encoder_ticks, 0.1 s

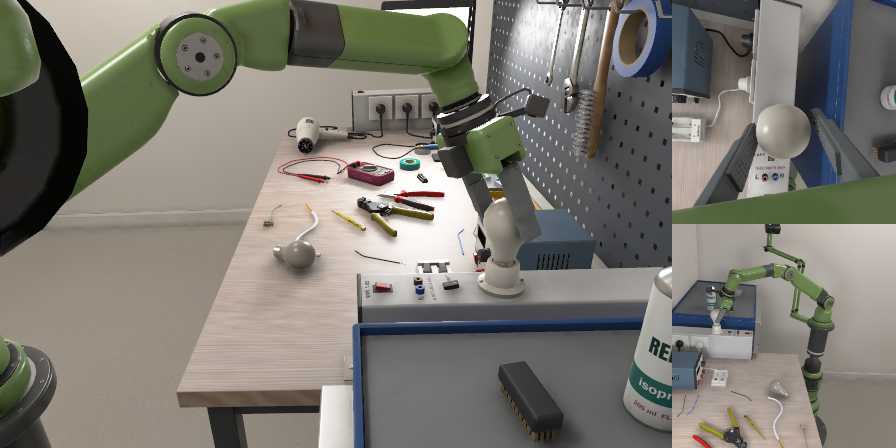R joints 21 54 45 -41 76 168, 556 -291 1019, 16 -39 -91, -43 -86 29, 68. Camera 18 -557 1305, 61 67 -43, 72 -69 -4
2287,2667,2560,1581,2911,3956,68

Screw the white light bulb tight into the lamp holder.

2292,2662,2570,1604,2895,3866,68
